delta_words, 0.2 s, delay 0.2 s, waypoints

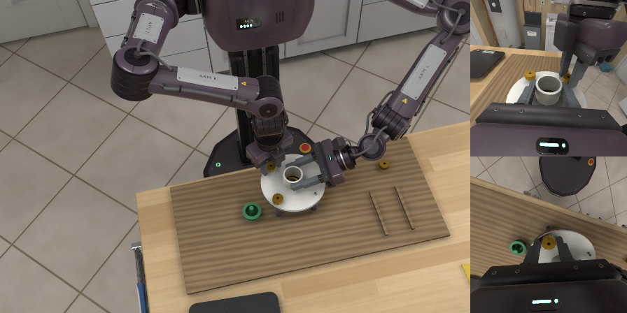R -11 1264 747, 1 100 0, 83 -1 56, 33. L 45 1253 708, -93 34 -16, -17 0 98, 49. Base. Camera 1366, -7 85 52, 100 8 0

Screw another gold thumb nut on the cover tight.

R left 1 up 7 away 1 tipaway 0 L right 1 tipaway 0 close 10 B500501500
